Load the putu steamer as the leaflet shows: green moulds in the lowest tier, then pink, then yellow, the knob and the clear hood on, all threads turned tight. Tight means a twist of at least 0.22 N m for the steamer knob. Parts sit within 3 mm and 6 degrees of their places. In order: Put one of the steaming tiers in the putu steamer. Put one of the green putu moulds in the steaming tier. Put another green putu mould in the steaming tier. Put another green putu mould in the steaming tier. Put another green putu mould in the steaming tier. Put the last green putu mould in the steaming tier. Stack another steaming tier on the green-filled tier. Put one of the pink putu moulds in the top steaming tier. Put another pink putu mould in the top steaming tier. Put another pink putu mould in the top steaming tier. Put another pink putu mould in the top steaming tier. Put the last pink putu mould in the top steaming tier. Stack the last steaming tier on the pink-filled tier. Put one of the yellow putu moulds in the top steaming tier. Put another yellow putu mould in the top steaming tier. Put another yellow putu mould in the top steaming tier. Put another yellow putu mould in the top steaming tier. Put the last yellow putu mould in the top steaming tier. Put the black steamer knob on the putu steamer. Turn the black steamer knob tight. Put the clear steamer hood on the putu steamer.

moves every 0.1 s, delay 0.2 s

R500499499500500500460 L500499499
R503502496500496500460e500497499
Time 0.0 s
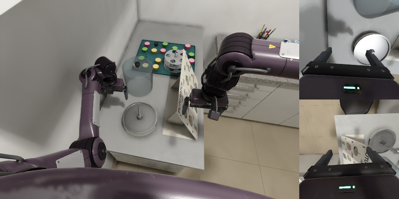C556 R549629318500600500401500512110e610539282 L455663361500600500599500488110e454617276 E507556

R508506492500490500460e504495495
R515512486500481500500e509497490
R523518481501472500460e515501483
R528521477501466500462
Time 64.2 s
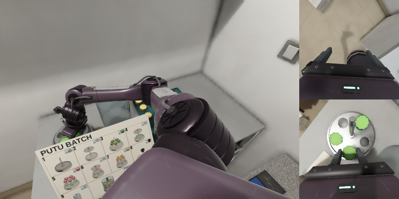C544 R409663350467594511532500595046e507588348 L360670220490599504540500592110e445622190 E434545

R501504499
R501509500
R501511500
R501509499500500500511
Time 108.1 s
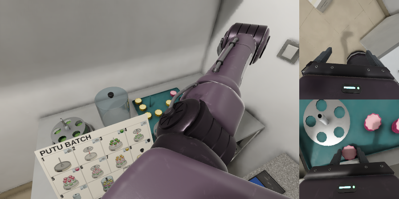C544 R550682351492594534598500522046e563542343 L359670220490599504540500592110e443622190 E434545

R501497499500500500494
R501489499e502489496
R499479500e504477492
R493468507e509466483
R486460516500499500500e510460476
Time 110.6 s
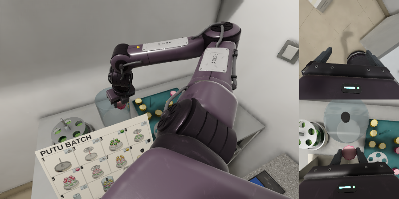C544 R463630372480594528582500557046e549549352 L359670220490599504540500592110e444622189 E434545

R476498488500497500500e471515505
R476499487500497500500e471505505
R467499485501496501500e464500505
R458500481501496500500e456500505
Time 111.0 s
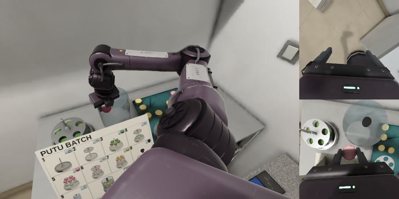C544 R448629366479594526579500562046e535564356 L359670220490599504540500592110e444622189 E434545

R452501478500496500500e450500502
R451504477500495500500e449498498
R452508477500496501500e450495494
R454511477500497501500e451492491
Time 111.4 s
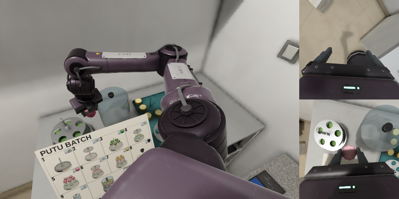C544 R433629360478594526575500566046e517563357 L359670220490599504540500592110e444622189 E434545

R456517479e452490488
R457522481501498501500e454497484
R463529483e460507482
R471536486e468516482
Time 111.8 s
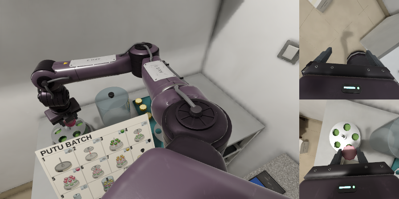C544 R412634350476594524571500570046e496560353 L360670220490599504540500592110e445622190 E434545

R482532491
R494524496
R501514499
hold
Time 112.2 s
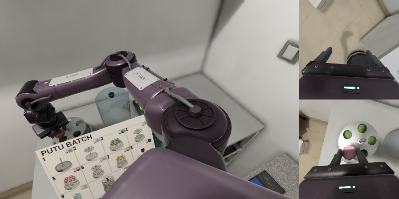C544 R396650344476594525570499571046e482564346 L360670220490599504540500592110e445622190 E434545

hold
hold
R500505498
R500510498
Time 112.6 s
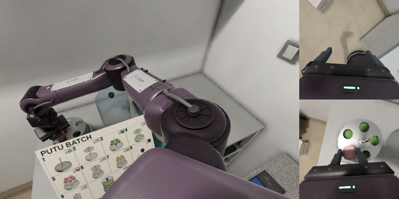C544 R395653344475594525570500571046e481566346 L360670220490599504540500592110e445622190 E434545

R501511499
R501510500499500500511
hold
R501501499
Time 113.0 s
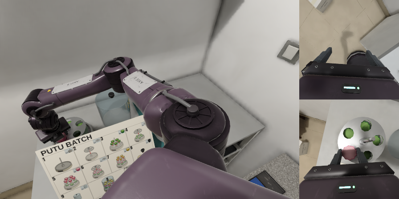C544 R395657344475594525570500571046e481568345 L360670220490599504540500592110e445622190 E434545

hold
hold
hold
hold
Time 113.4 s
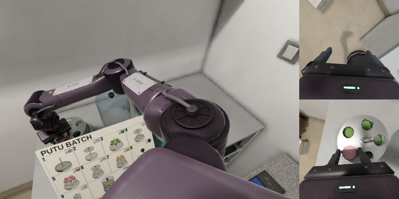C544 R395659343475594524570500571057e481569345 L360670220490599504540500592110e445622190 E434545

hold
R501488500501500500504
R503476500
R511465504
R521459509
R532462514
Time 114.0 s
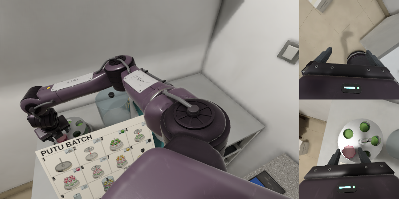C544 R396652344475594525570500571060e482567346 L360670220490599504540500592110e445622190 E434545

R540469518501501501500
R544477521502502502500
R547483522502503502500
R548489523502504501500
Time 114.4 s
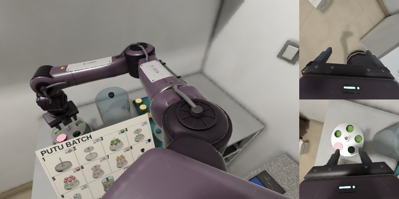C544 R411636351474593526571500571061e496560354 L360670220491599504540500592110e445622190 E434545

R549493523502505501500
R550497522502507502500
R550499522502508502500
R550501522502508501500
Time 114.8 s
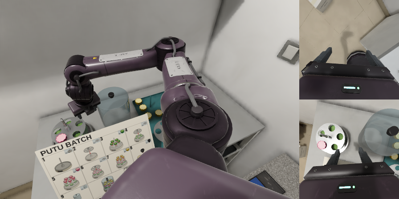C544 R432632362473591531576500565061e518558358 L360670220490599504540500592110e444622189 E434545

R550502523502509501500
R550504522502510501500
R550505522502510501500
R550505521502510501500
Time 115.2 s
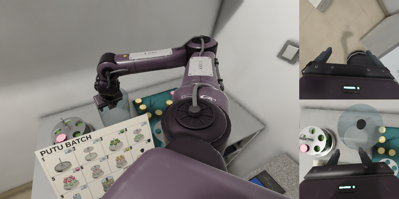C544 R454633372476590537584500554061e541556355 L359670220490599504540500592110e444622189 E434545

R550505521503511501500e536495481
R550506521503511501500e533497479
R550507521502510501500e531497479
R551509521502510501500
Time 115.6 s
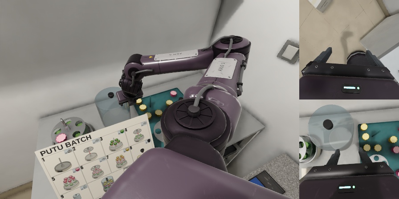C544 R476636383481588544592500540061e559552347 L359670220490599504540500592110e444622189 E434545

R550509521502510501500
R550510520502510500500
R550511520502509500500
R549513519501508500500e513497485
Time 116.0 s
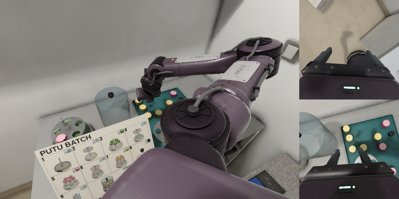C544 R498640393487586549597500525061e572550337 L359670220490599504540500592110e443622190 E434545

R549515519501508500500
R548518518502507501500
R546521517502505501500
R543526516501503500500e499503502
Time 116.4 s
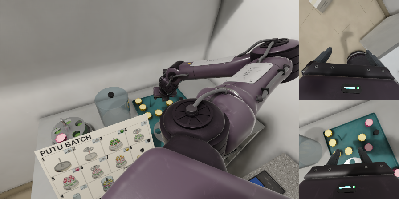C544 R520647402493586551599500513061e578547330 L359670220490599504540500592110e443622190 E434545

R540531514501502500500e496506506
R532536511e491509512
R525539507e486514518
R514532503e486513517
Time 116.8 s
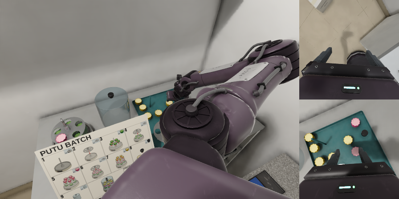C544 R539661410496585553600500508061e578548330 L359670220490599504540500592110e443622189 E434545

R505522500
R501510498
R501502498
hold
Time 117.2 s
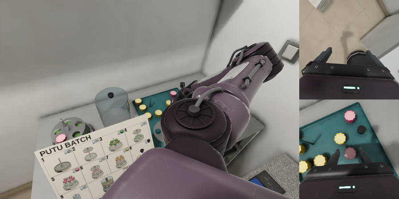C544 R544674411495585553600500508061e572553336 L359670220490599504540500592110e443622189 E434545

hold
R501506499e490500509
R501514499e482501516
R501516499e479503518
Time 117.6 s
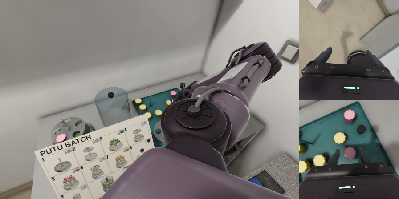C544 R544674412495584553600501508061e572553337 L359670220490599504540500592110e443622189 E434545

R500514499500499500500e479503516
R501507499
R501501498
hold
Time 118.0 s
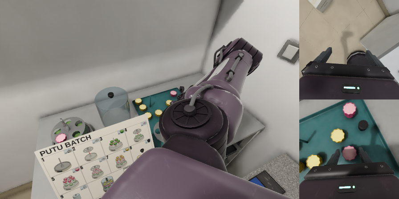C544 R544681411495585553600500509061e564553344 L359670220490599504540500592110e443622189 E434545

R501498498500500500480
R500499499
hold
hold
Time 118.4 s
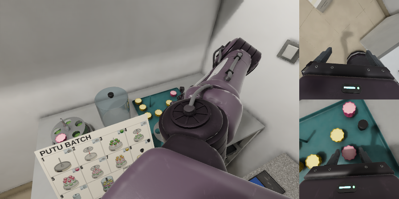C544 R544681411495585553600501509061e563554344 L359670220490599504540500592110e443622189 E434545

hold
hold
R501497499
R501491499500500500494
R500484498e506491495
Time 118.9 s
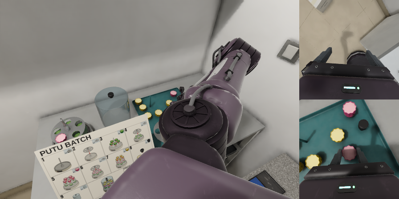C544 R544681411495585553600500509046e563554344 L359670220490599504540500592110e443622189 E434545

R496474498 Le501500500
R492465498
R483458499
R474456499
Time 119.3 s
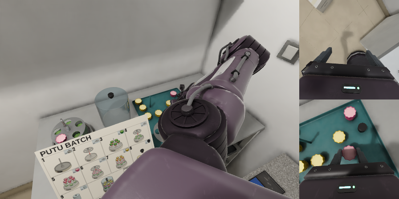C544 R543675411495585553600500509046e567550341 L359670219490599504540500592110e443622189 E434545

R466459499500499500500
R461461499500498500500
R458465498500498500500
R457468497500497500500
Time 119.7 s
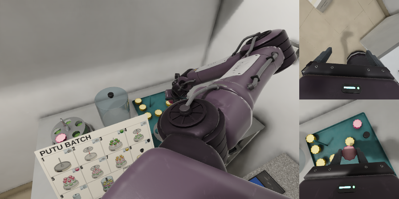C544 R535658411495585553600500509046e573544334 L359670220490599504540500592110e443622189 E434545

R455470497500496500500e492506509
R453472497500496500500e489510512
R452475496500495500500e485512516
R450478495500495500500
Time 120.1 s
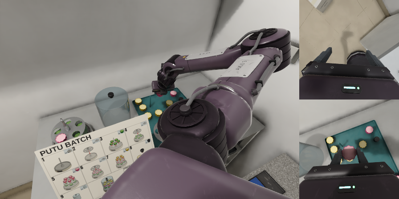C544 R516643410493585553599500514046e572544336 L359670220490599504540500592110e444622189 E434545

R449480495501495500500
R449482493500495500500
R449484492500495500500
R449486492500495500500
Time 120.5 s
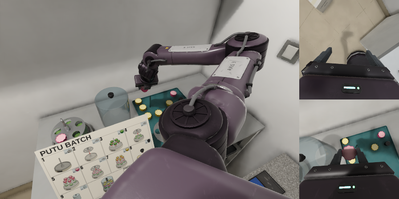C544 R491632409488585552598500522046e564549343 L359670220490599504540500592110e444622189 E434545

R448488491500495500500
R448489490501495500500
R448491488501495500500
R448493486500496500500
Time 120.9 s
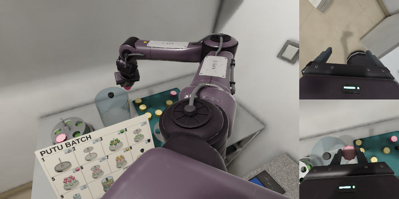C544 R467626405484585550596500530046e549553352 L359670220490599504540500592110e444622189 E434545

R448495485500496501500e452506508
R449496483500497501500e453503506
R450496481501497500500
R451499479
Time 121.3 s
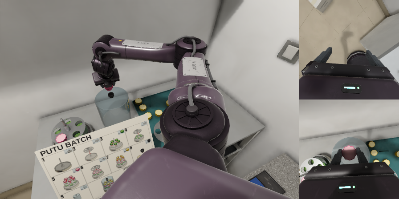C544 R444624400481585549593500536046e531557357 L359670220490599504540500592110e444622189 E434545

R452501477
R453503475
R454505473
R456506471500501501500
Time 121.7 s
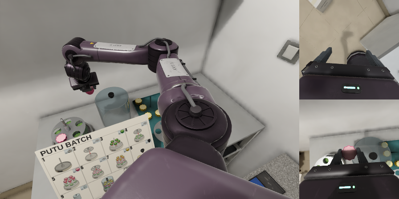C544 R421624392480585549592500539046e510559357 L360670220490599504540500592110e445622189 E434545

R458508469500503501500
R461512467501504500500
R464516465501505500500
R469520464500507501500
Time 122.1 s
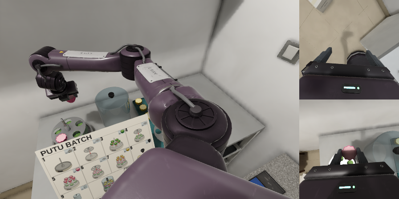C544 R401627379481585549593500536046e489561350 L360670220490599504540500592110e445622189 E434545

R477527463500508501500
R484532466500509500500
R492532474500509500500
R498530483500508500500
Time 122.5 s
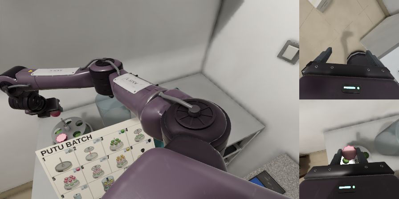C544 R387637364486585551596500526046e471566337 L360670220490599504540500592110e446622190 E434545

R501524491500505501500
R502516497500502501500
R502507500500501500500
hold
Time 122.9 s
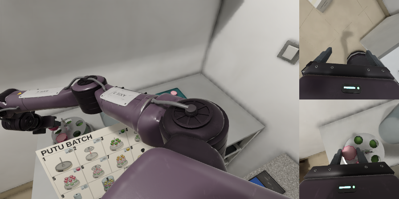C544 R384651356492585553599500515046e463572327 L360670220490599504540500592110e446622190 E434545

hold
hold
hold
R503499499
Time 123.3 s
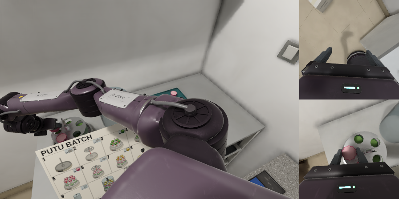C544 R384653356493585553599500514046e462573326 L360670220490599504540500592110e446622190 E434545

R503499500
R503499500
hold
hold
R502504498
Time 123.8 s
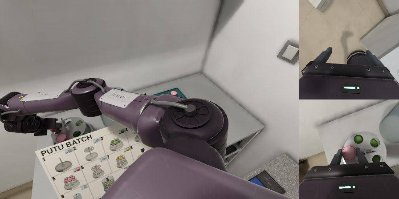C544 R385653356493585553599500514046e462573326 L360670220490599504540500592110e445622190 E434545

R502510498
R501511498500499500500
R502510499500499500511
hold
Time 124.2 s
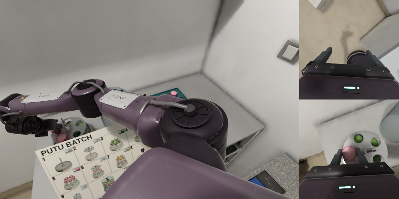C544 R384655356493585553599500514046e462574325 L360670220490599504540500592110e445622190 E434545

R502501500
hold
hold
hold
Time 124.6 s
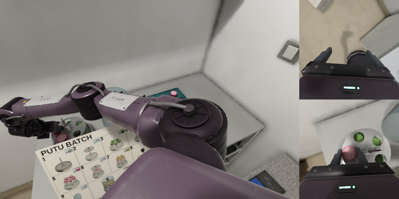C544 R385658356492585553599500515046e462576325 L360670220490599504540500592110e445622190 E434545

hold
hold
R502488499500500500504
R501477501501499500500
R497465509502496501500
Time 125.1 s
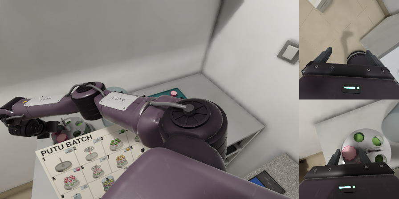C544 R385658356492585553599500515061e462576325 L360670220490599504540500592110e445622190 E434545

R496457517503493501500
R504455526503492500500
R516461531502492500500
R529471532502493501500
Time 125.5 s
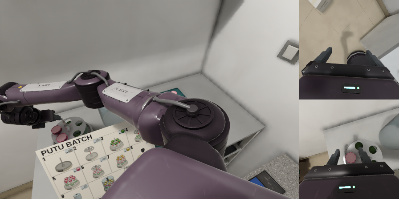C544 R383642361487583555597500523061e464569330 L360670220490599504540500592110e446622190 E434545

R539480530502495501500
R546486527501496500500
R548490523500497500500
R550494520500498500500
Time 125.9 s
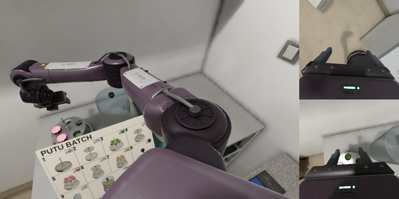C544 R396630375481581556595500532061e480564345 L360670220490599504540500592110e445622190 E434545

R551496518500498499500
R552497516499499499500
R552499513
R553501511498501500500
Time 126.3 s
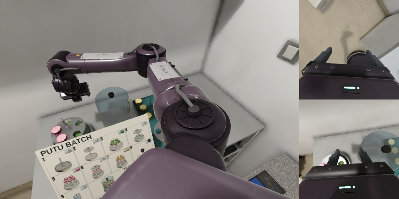C544 R419627385479581555593500536061e503562356 L360670220490599504540500592110e445622189 E434545

R554502510498501499500
R554503507498501499500
R554504505497502499500
R555506503497503499500
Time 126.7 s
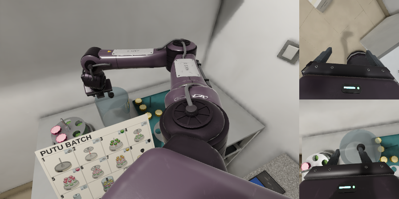C544 R439628390480582553594500535061e527559357 L360670220490599504540500592110e445622189 E434545

R555507501497503499500
R554507499497503499500
R555508497497504499500e539489481
R554509495496504499500e537491478
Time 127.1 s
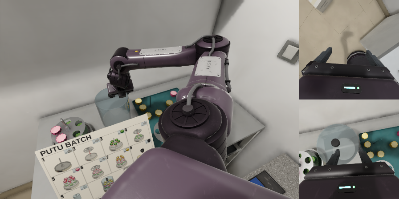C544 R467632392484585550595500531061e548554352 L359670220490599504540500592110e444622189 E434545

R554510495496504499500
R554511494496504499500
R554512492496503499500
R554512491497503499500
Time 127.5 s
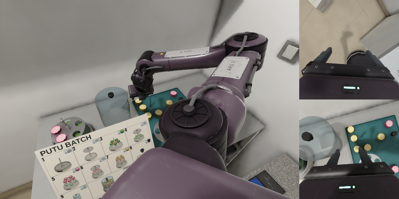C544 R491636390488588546597500525061e565549342 L359670220490599504540500592110e444622189 E434545

R553513491497504499500e522488473
R553514490496504499500e520491473
R552514489496503499500e517491474
R552515489497502499500e514489475
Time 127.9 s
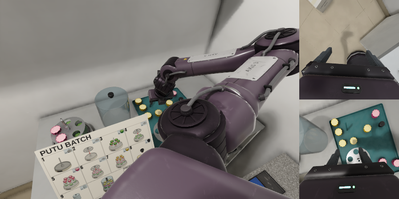C544 R514642387492591542598500519061e577542330 L359670220490599504540500592110e444622190 E434545

R552517489497502499500e511491478
R551518488497502500500e509494481
R549520488498501500500e508496483
R548523488498500500500e504498490
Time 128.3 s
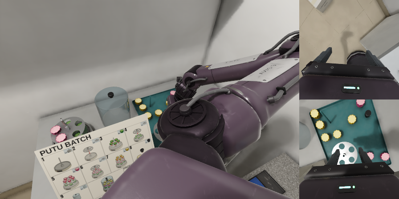C544 R537650383494593537599500516061e584537318 L359670220490599504540500592110e444622190 E434545

R545527488498500500500e497496503
R538533489e495503512
R529536491e498515512
R516531495e500519509
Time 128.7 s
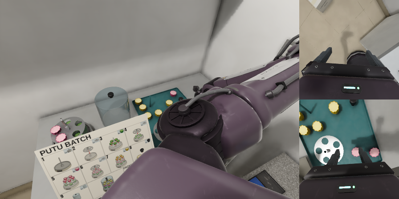C544 R558662378495594534599500515061e585535315 L359670220490599504540500592110e443622190 E434545

R507522497
R502511498
hold
hold
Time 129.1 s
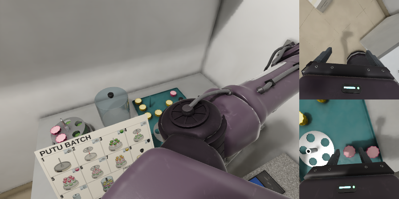C544 R564674376494594534599500515061e584542319 L359670220490599504540500592110e443622189 E434545

hold
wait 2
R500499499
R499500498
hold
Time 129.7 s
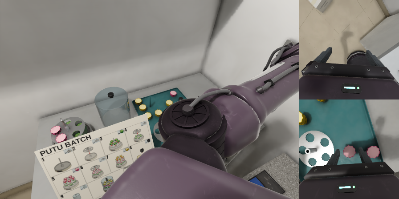C544 R564675376495594534599500515061e584543319 L359670220490599504540500592110e443622189 E434545

hold
hold
R500507499500498500500
R500514499500496500500
R501516499500496500500
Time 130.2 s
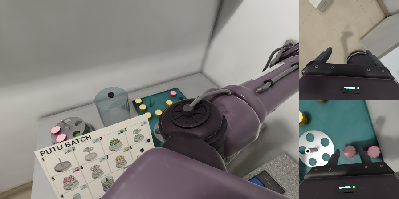C544 R564675376495594534599500515061e584543319 L359670220490599504540500592110e443622189 E434545

R501514499500497500500
R500507498
R501501498
hold
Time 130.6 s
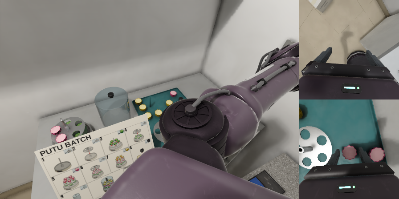C544 R563682376493594534598500521061e583548323 L359670220490599504540500592110e443622189 E434545

R500499498500500500480
R500499499
hold
hold
